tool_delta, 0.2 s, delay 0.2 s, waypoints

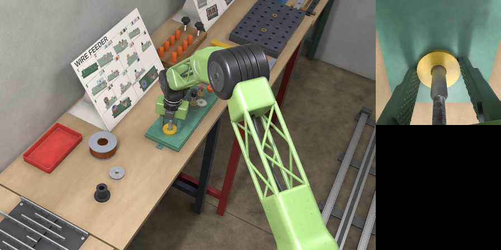R 56 1321 1233, 0 100 0, 98 0 -22, 53. Base. Camera 1352, 7 72 69, 100 -9 0

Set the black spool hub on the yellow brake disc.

R499500497500500500509 B500499500
